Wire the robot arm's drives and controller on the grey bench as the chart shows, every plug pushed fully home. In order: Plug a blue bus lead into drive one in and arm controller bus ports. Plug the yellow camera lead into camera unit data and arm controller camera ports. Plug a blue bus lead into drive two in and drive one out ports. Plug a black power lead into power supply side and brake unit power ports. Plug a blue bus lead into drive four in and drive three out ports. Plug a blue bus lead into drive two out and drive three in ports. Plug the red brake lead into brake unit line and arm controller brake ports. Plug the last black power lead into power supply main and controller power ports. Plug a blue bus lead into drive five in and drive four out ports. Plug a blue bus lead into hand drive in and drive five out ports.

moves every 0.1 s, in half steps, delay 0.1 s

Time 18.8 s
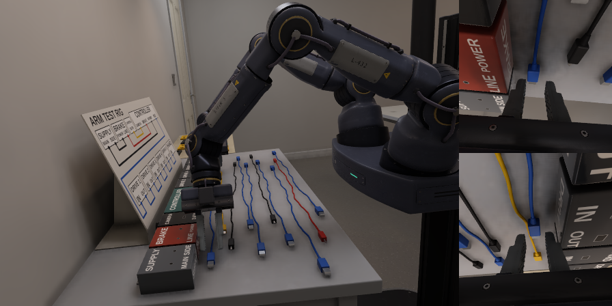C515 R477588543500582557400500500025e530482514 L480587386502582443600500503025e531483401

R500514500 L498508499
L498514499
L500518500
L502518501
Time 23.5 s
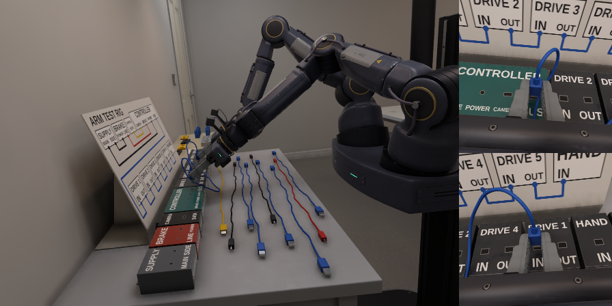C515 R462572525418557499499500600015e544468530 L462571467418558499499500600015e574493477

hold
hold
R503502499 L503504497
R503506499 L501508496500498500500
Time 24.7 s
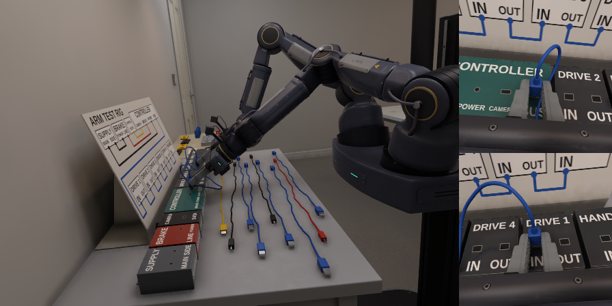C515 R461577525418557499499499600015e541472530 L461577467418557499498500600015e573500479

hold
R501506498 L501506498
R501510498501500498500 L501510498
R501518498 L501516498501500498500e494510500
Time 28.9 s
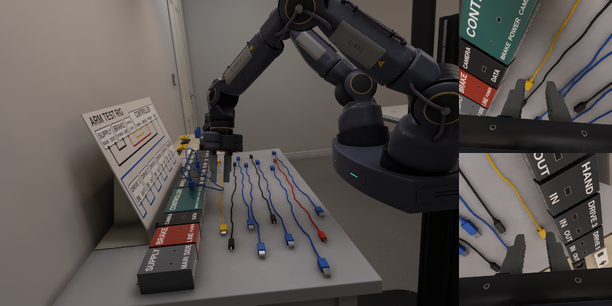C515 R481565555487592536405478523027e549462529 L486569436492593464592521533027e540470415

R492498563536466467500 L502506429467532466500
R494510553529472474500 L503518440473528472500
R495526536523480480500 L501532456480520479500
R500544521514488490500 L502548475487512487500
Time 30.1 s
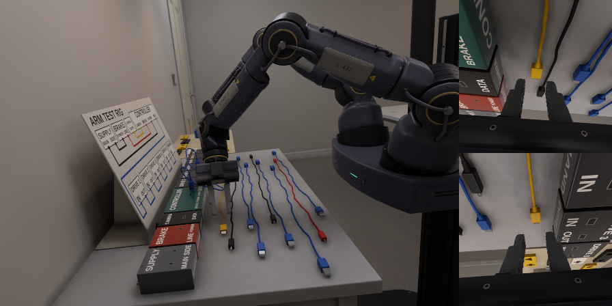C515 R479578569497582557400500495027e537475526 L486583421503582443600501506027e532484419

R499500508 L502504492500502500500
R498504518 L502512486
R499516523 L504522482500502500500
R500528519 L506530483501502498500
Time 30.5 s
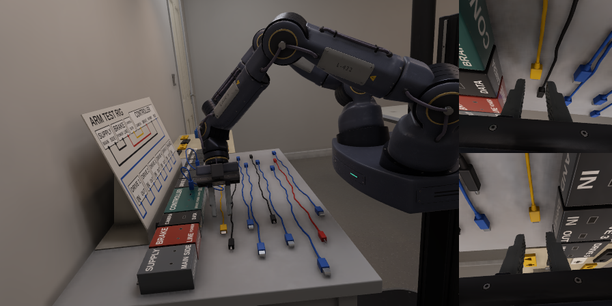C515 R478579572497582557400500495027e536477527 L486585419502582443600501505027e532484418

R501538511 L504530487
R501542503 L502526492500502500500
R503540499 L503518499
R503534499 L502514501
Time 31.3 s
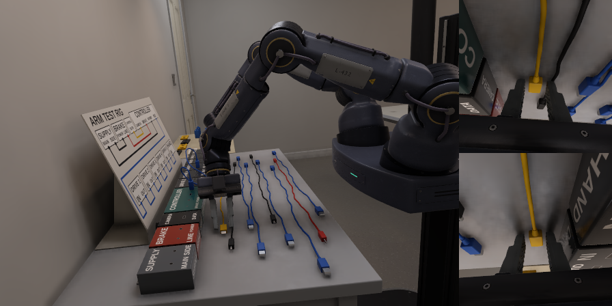C515 R478591574497582558400500495027e531485528 L486591417502581442600499503027e530488419

R501500498500500500473 L503508499502500501473
hold
hold
hold
L498508499
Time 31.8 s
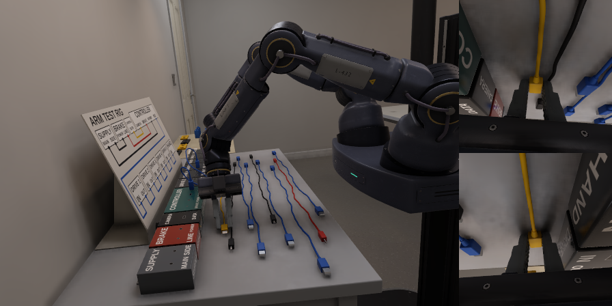C515 R478591574497582558400500495016e531486527 L486591417503581442600499503016e530488419

hold
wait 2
Le502500507
Le508496528
Le515492545
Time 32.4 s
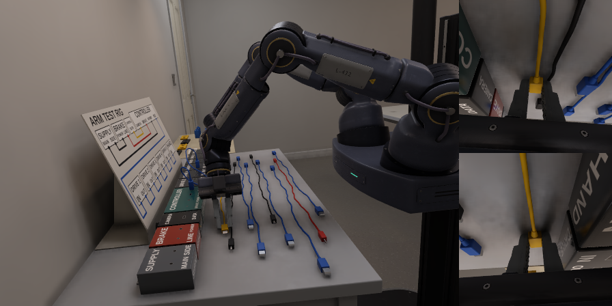C515 R478591574497582558400500495016e531486528 L486591417503581442600498503016e531488421

Le517494552
Le518496554
Le518500554
Le520504555
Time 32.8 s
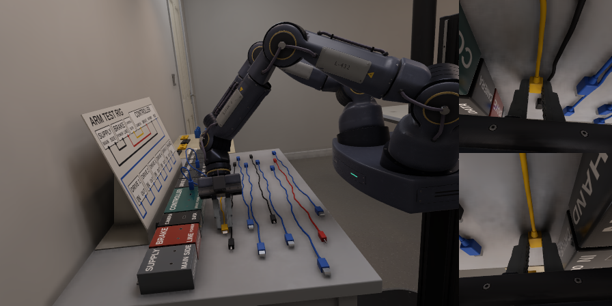C515 R478591574497582558400500495016e531486528 L486591417503581442600498503016e534486432

R501496496499500502500 L498504499503500505500e518502543
R502490486497502503500 L498496499504498506500e512494521
R501476471496504505500 L498484499506496506500
R502460454494506506500 L500466500508494509500
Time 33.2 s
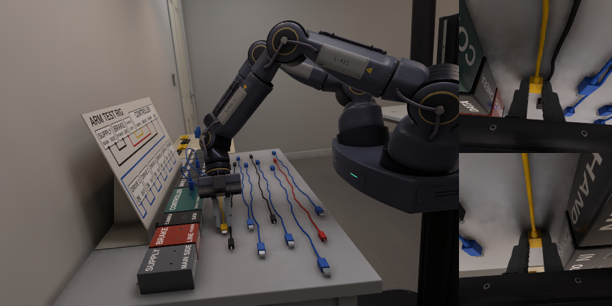C515 R478590571497583556400498496016e532483527 L486590417502583444600501505016e537485437

R503448444491508508500 L502452501509490511500
R503448438488512511500 L502450501513488513500
R503454432485516514500 L497454501517482518500
R503464425479520519500 L495462503526474525500
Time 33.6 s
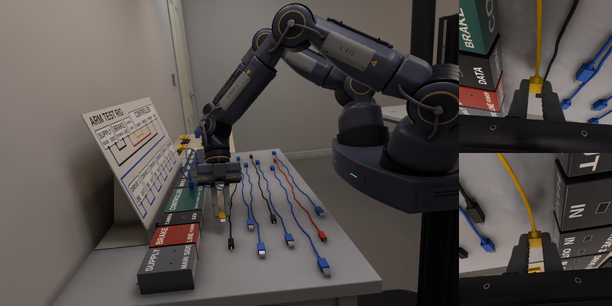C515 R478580559494587550401490505016e537474524 L485581418498587452599510514016e542475432

R503472425477524520500 L494472504530468531500
R502474423474526523500 L492474504533466536500
R501476425473526525500 L490476505535466536500
R501476425473526525500 L490476505535464536500
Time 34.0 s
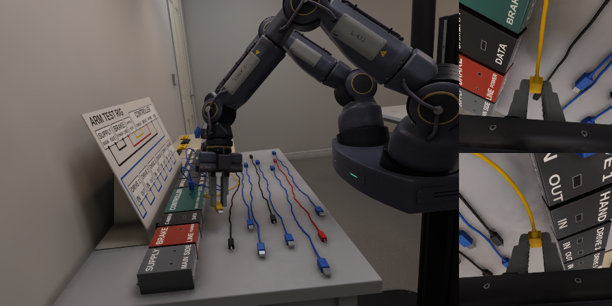C515 R478575544487592536406477525016e543466523 L484575419485594470588526540016e547465425

R501476425473526525500 L491476503536464537500
R501476425471526524500 L490474505535466536500
R501476427471526524500 L489472503535466536500
R501476427473526525500 L489472503535464536500
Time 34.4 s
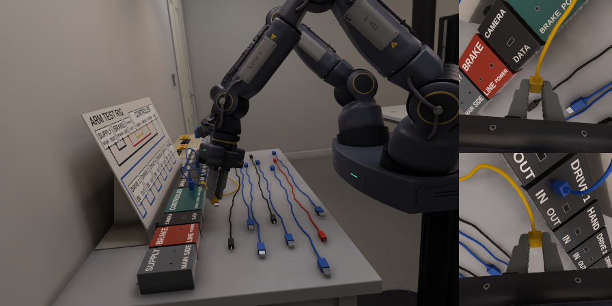C515 R478570528475595521418468547016e549460522 L481570420466593488566533568016e553457420

R501476425473526525500 L489472503535464536500
R502474423473526525500 L489470503536464537500
R500474422471528526500 L487472502535466536500
R497478417471528526500 L488474498533468534500
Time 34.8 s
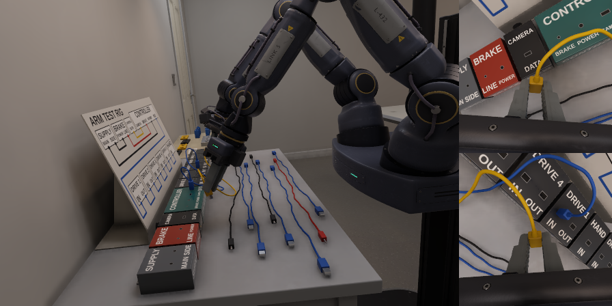C515 R478566513461592509435466568016e554455517 L478565421445583499538526589016e558454420

R494482408470530528500 L488478498528472530500
R489488396468530528500 L489484496522476524500
R487492384465534531500 L488492498519480521500
R487494378464536533500 L486494498517482520500
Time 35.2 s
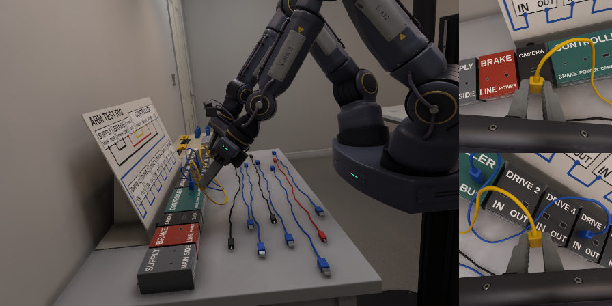C515 R475563493444583499458473587016e556453498 L475562420431572501518515597016e559454422

R485492376466536535500 L487496496517482518500
R485490377466536535500 L488496498517484518500
R482496385466534533500 L485500500515484518500e481516500
R479504401470528528500 L484506499512486514500e473520493
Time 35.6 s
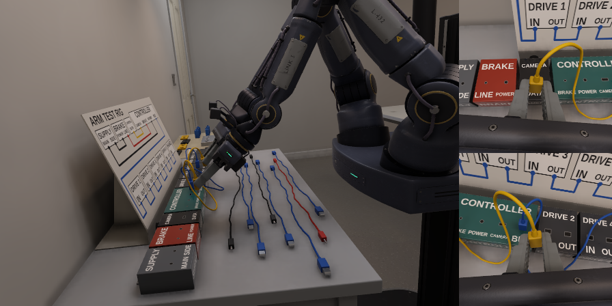C515 R471562468426567498487489599016e564462461 L472561420422562500504505600016e556456424

R475518427478522522500 L477520499509490511500e463526484
R470532455487514515500 L471534499506494506500e451534476
R469544479494506506500 L468544500503498503500e448540471
R470542497 L470540501e455540477
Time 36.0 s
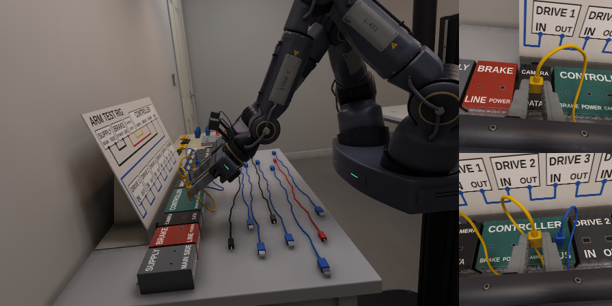C515 R465568456418558499499499600016e566477445 L466568419419558499499500600016e548462420

R477536501 L477534501e466534489
R485522501 L485520501e478524497
R494510500 L493510502e488514498
hold
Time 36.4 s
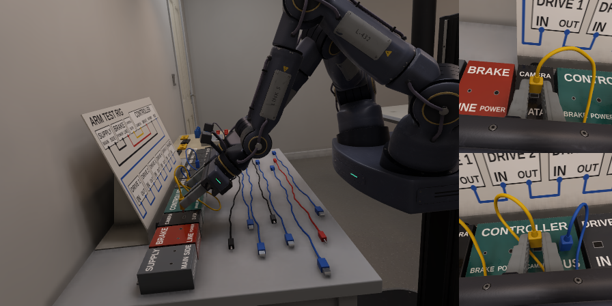C515 R461573456418558499499500600016e561482444 L462573419419558499499500600016e543468418

R502500501
hold
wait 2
L501498503
R501498503
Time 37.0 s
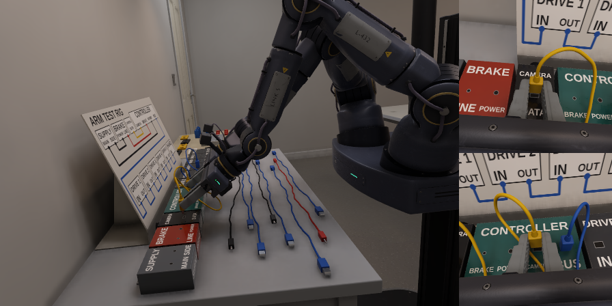C515 R461574456418558499498500600016e561482444 L462573419419558499499500600016e543468418

L501498503
hold
hold
R503502503 L501502503
R503506503 L501508503e492508493
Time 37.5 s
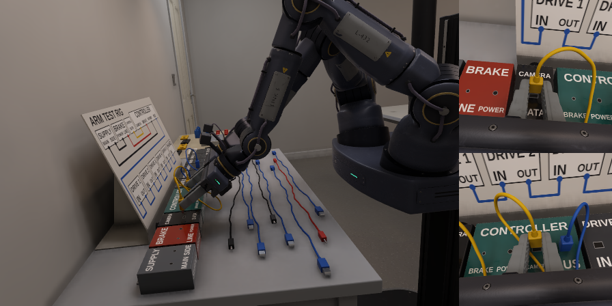C515 R461574457418558499498500600016e561482445 L462573420419558499499500600016e543468419

R504510501 L502512501500498500500e487512487
R503512499499502502500 L503516499e486514485
R502512501 L502516501
R502512501 L501514503
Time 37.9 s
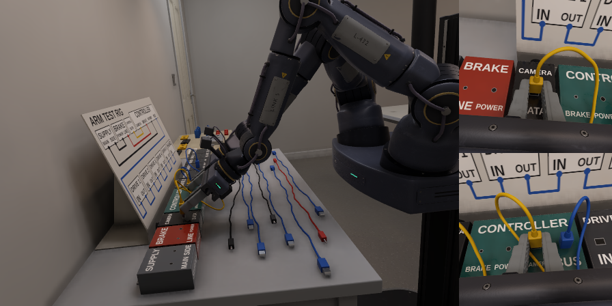C515 R461576457418557500499500600016e561485443 L462577419419558499498500600016e540470416

R502512501 L501512503
R502512501 L501512503
hold
hold
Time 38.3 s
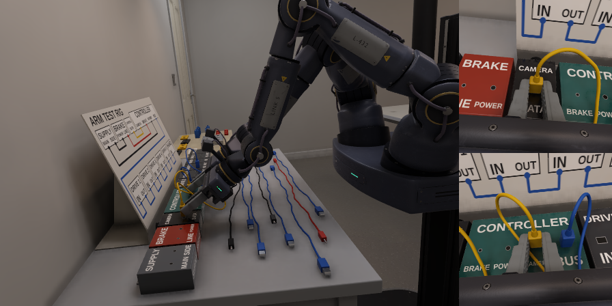C515 R461577456417556500499500600016e560486442 L462577420418557498498500600016e539471417

R501512503 L499512502
R501516503499500496500 L499516502
R501522503 L499520502
R501524503500500494500 L499524502502500494500
R501522503 L499520502
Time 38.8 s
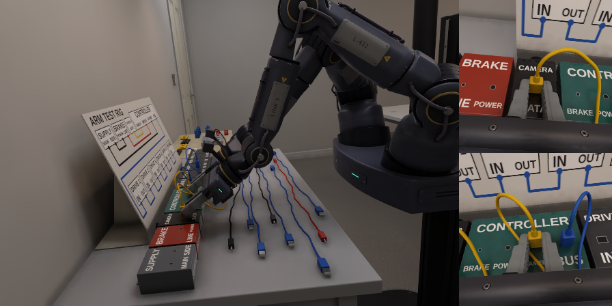C515 R461578456417556499499500600016e560487442 L462579420418557499498500600016e539472417

hold
hold
R501510503501500496500 L501510503499502496500
R501502503501500496512 L501502503499502497512
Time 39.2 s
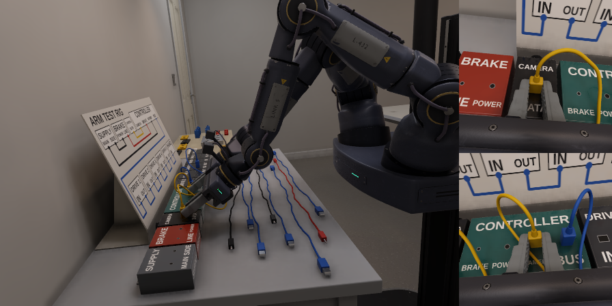C515 R461578456417556499499500600016e560487442 L462579420418557498498500600016e539472417

R503500503 L501500503
L501500503501500498500
hold
hold
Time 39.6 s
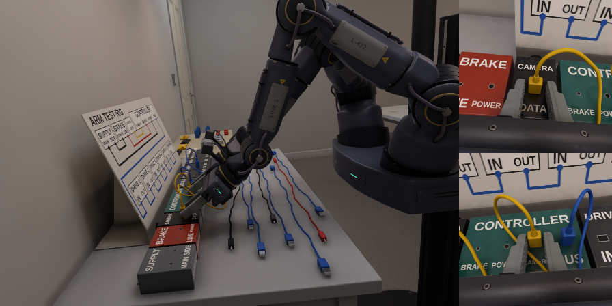C515 R461578457418558499499500600028e560486443 L462579420418558499498500600028e539472417

hold
R502498501 L502498501
hold
hold
R510494501 L510494501
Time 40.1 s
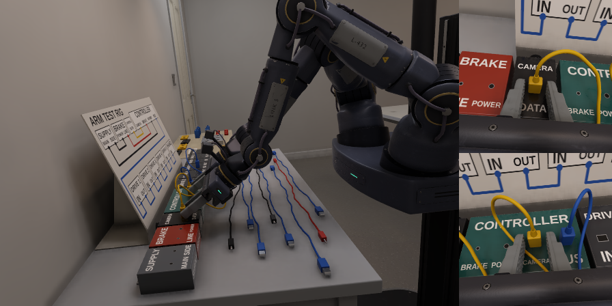C515 R461578457418558499499500600028e560486443 L462579420419558499498500600028e539472417

R519488500 L519488500
R534480500500498500500 L534478500497504497500
R540476500503498499500 L541474503496506494500
R531482502503498499500 L532482504496504494500e514478475
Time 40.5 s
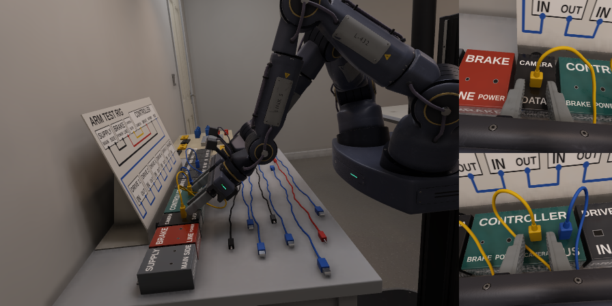C515 R467575457419558499498499600028e564482443 L468575420420560500500501600028e543467416

Le496496446
Le487508431
Le488514425
Le488516425
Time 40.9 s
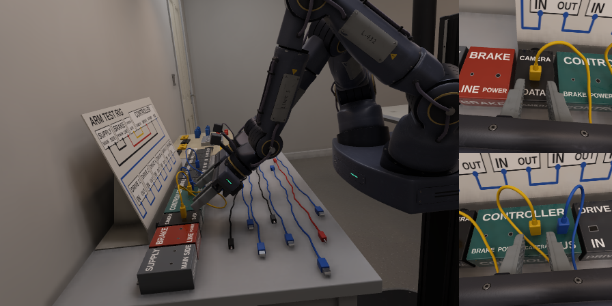C515 R468574457419558499498499600028e565481443 L469575420420561499501502600028e542467404

Le488522425
Le490526425
Le491532424
Le493536424
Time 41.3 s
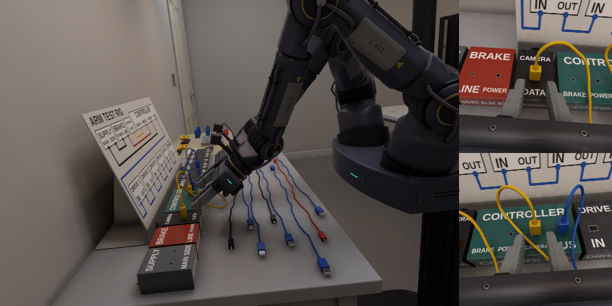C515 R468574457419558499498499600028e565481443 L469575420421561499501502600028e540472388

L502498501e493542424
Le496548427
Le495556429
Le497562432
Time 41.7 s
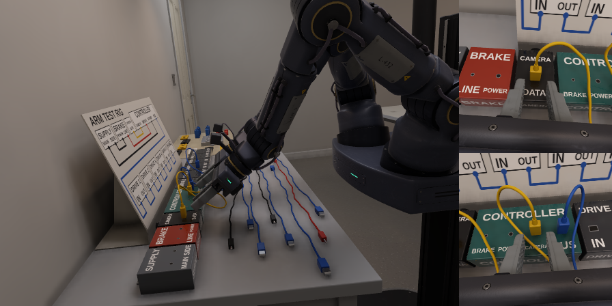C515 R468574457419558499498499600028e565481443 L469575420421561499501502600028e539481374

Le499566432
Le502574435
Le504578441
R503498503500500500497 L502498501499502502497e507580446
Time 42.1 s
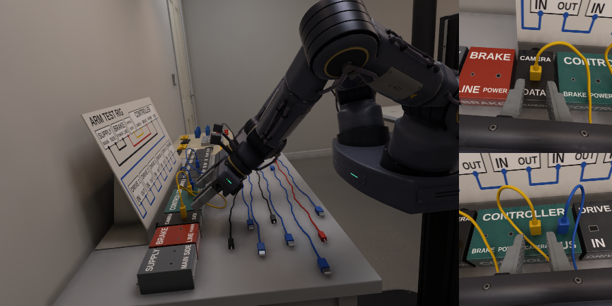C515 R468574457419558499498499600028e565481443 L469575420421561499501502600028e539495360

R516490503504496495500 L516490501490510493500e510520474
R531480502510490489500 L533482502479518481500e515452505
R542474501515486486500 L542476505468528469500e519412527
R541476503518484483500 L545478504464532463500e521410534
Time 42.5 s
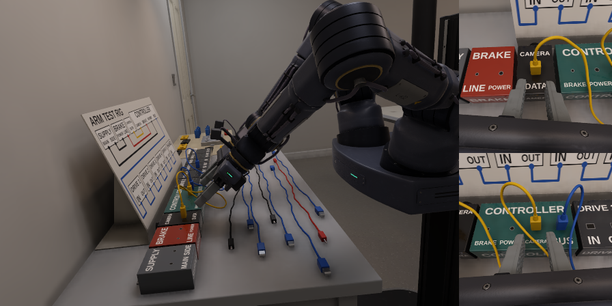C515 R473571457423563498492493599025e568474446 L474572420428569500513514598025e542491359

R537476502519484481500 L544478501462534461500e520420536
R537476503519484481500 L542478499462534461500e517438533
R539480510519482481500 L541482496464534461500e510460528
R538482520521482480500 L542484495464534463500e505474525
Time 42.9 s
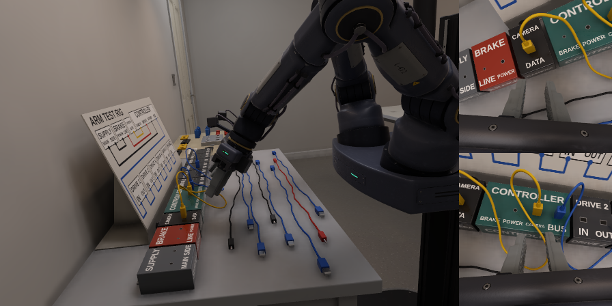C515 R481567457432573499478481596025e570463454 L483568419449586494542531585025e546477365

R536492545528478473500 L540490488465530464500e498486518
R536500570531474468500 L535494482467528466500e494496513
R534504595534468465500 L531500476470528469500e488510505
R534506603537468464500 L529504474471526472500e489514503
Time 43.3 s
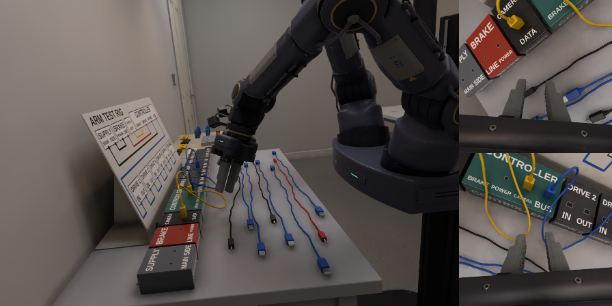C515 R488566470449586505456469584025e566454472 L490567416467593482566536566025e546476368

R533506612539466462500 L531506468471526472500
R534508610538466462500 L530506472471526472500e479538493
R529506598534472467500 L521504480480518479500e465606453
R523504579528478473500 L511500487e470620444
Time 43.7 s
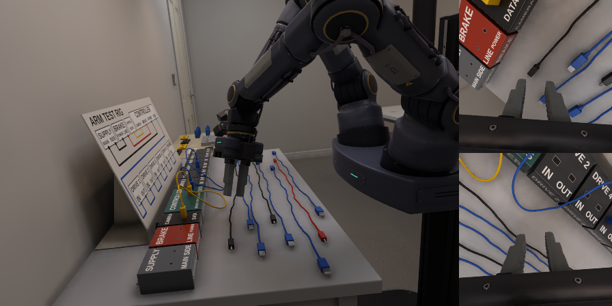C515 R494568492470593519430464562025e560451490 L495568411481593469583532546025e541485364

R520504563524480478500 L501498490e487572469
R518502554518484483500
R511500531509492490500
R505498512
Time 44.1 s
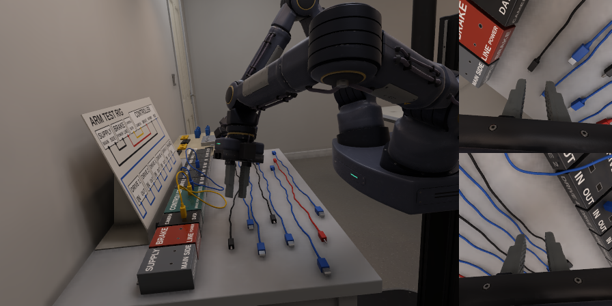C515 R498568503479594528420467550025e558452495 L495568409481593469583532546025e540494360

R502500501
hold
hold
R506500514506496496500 L509492497
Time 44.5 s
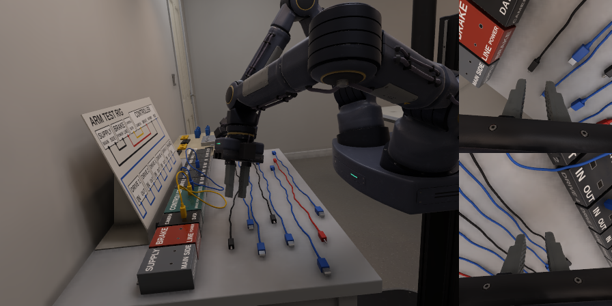C515 R498569503479593528420467550025e558452495 L495568409481593469583532546025e540494360

R510500535512490489500 L518484491499498502500
R518500562521482480500 L530472485503496503500
R525500586530474472500 L540462479505494504500
R527502599534470467500 L548456474504492506500
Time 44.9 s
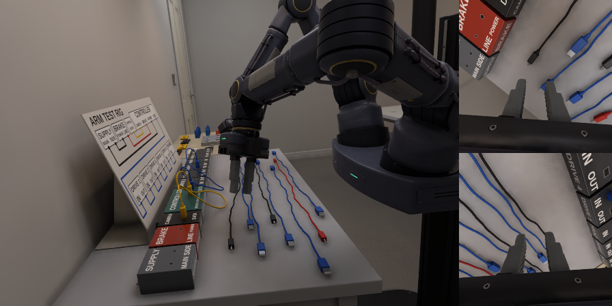C515 R501569514487591539411472535025e556453497 L500563406480593470581533549025e545490356

R529502606537468464500 L551452472504494506500e552466462
R528502608537468464500 L550454474505494504500
R526504601536470465500 L546458475505494504500
R522516583529476474500 L536468480503494503500
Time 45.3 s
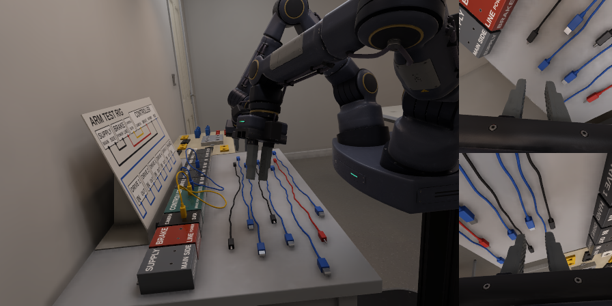C515 R506570535498580559401491509025e550457497 L510554401478594472577534554025e557482348

R516532562521482481500 L525478487
R509548532512490489500 L512490495502498501500
R505554512 L504496499
R504548501
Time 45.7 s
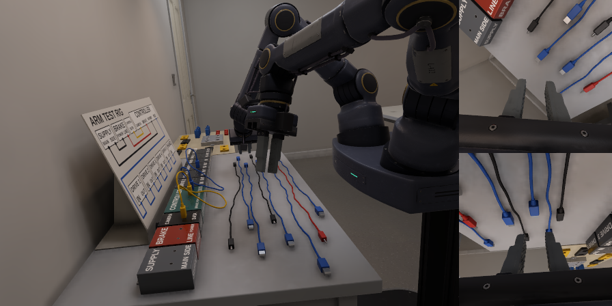C515 R508578544501574568400501500025e542465494 L513551399477594473576534555025e561479347

R502532501
R502516501
hold
hold
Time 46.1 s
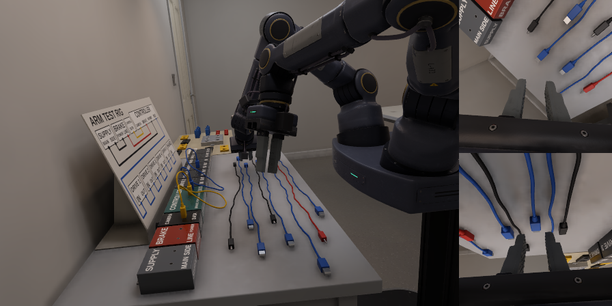C515 R508583544500574567400500500025e540469492 L513551399477594473576534555025e561479347

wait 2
R502500501 L497498503501498504500
L487496506501496509500
L475494511503494516500
L465494516507492523500e497492510
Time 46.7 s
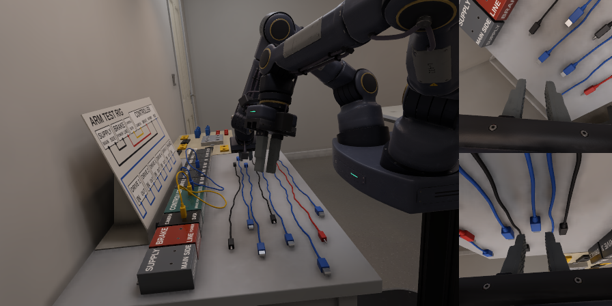C515 R508583543500574567400500500025e540469492 L511551400474593474573537557025e560479347

L455490521511490531500e498488512
L447484529514488536500e497486516
L440478537519488540500e494486517
L435474544524490543500e494484519
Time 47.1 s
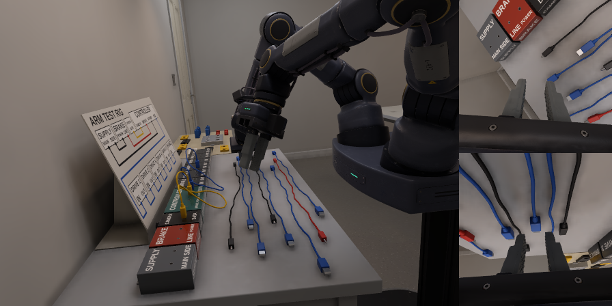C515 R508583543500574567400500500025e540469492 L501549405456587478560546566025e560476350

L434466556529492547500e493480521
L436460568535496549500e495480523
L441452578540502546500e498478525
L450448589545508542500e500478525
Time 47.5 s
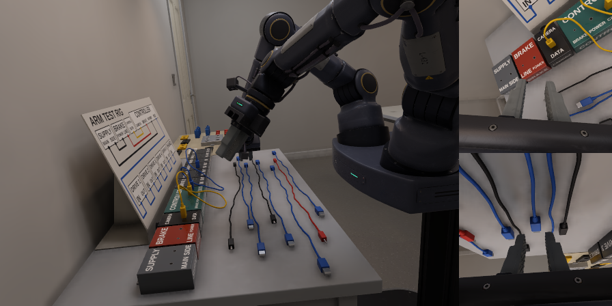C515 R508583544500574567400500500025e540469492 L487542417431572493541547578025e559472355

L460446597549514537500e500476525
L471446602552522529500e503474524
L487450607550530520500e507472525
L505466609541538509500e506470533
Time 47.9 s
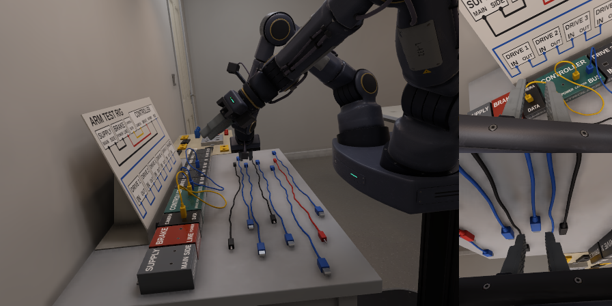C515 R508583544500574567400500500025e540469492 L479532436417552523541527587025e559467360

L524488607530546499500e504468541
L542510598516552488500e504464547
L556530575502550480500e506466548
L566546549492544472500e509468549
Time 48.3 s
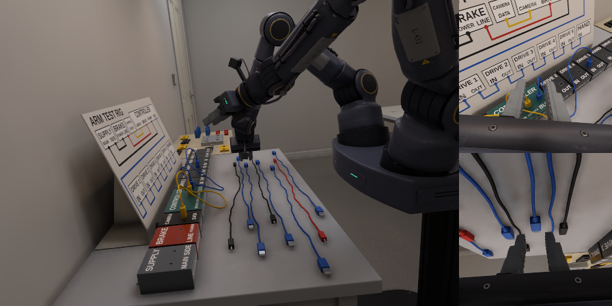C515 R508583544500574567400500500025e540469492 L485531457432547556567511573025e560460370

L569556520482538465500
L571562489471530461500
L565560462464520461500e518470542
L558554439459510464500e518474535
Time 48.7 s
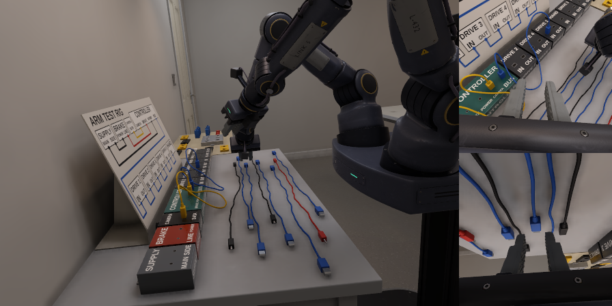C515 R508583544500574567400500500025e540469492 L498543459461569561585501553025e564453379

L545548418454502466500e517478531
L538536407451496470500e519480531
L529522402454490475500e519482527
L524512400454486479500e517484524
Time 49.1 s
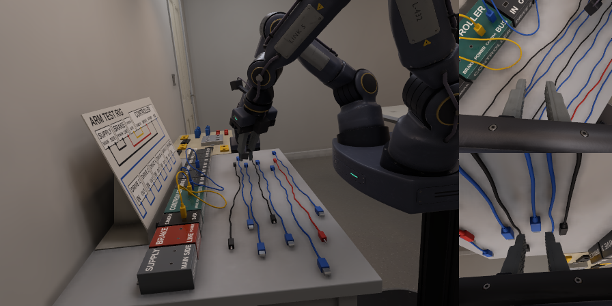C515 R508583544500574567400500500025e540469492 L507552442480591535585498553025e568449384

L518502405459484485500e514486521
L512496416461484490500e512490516
L511492428469486492500e510492514
L507490446477488495500e507496511
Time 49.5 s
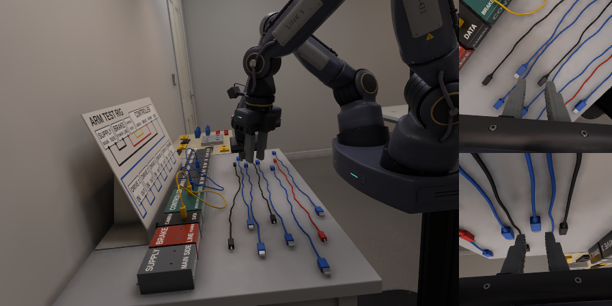C515 R508583544500574567400500500025e540469492 L510552424487599507578506562025e571446387

L504490461482492496500
L502494480490496499500
hold
hold
